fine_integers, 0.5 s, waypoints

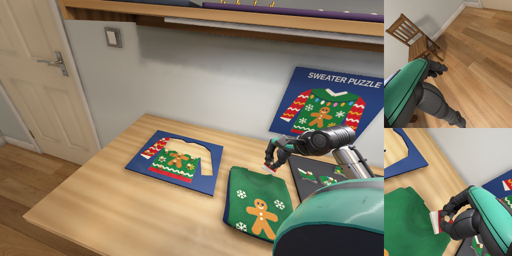R 292 -526 108, 0 -1 -100, 88 -47 0, 5, tips 15 35 124, 23 54 125, 7 56 125, -9 40 62, -21 39 57. L 300 520 166, 1 -1 -100, -91 -41 0, 96, tips 15 12 123, 21 -106 124, 4 -106 125, -13 -107 122, -28 -104 102. Base. Head -34 27. Camera 141 -51 495, 66 -50 -56, -55 -83 8
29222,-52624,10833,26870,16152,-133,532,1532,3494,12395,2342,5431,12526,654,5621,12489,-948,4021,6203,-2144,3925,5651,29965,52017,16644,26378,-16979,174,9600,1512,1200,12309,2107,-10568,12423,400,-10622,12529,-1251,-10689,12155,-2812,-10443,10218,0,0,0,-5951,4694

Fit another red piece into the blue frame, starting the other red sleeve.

42435,-38909,8812,20831,23452,-31,0,1538,3851,12303,2300,5271,12467,646,5422,12414,-952,4030,6180,-2125,3924,5649,29986,52024,16638,26376,-16979,178,9600,1511,1200,12309,2107,-10568,12423,400,-10622,12529,-1250,-10688,12155,-2812,-10443,10218,2,-12,-2,-5947,4695
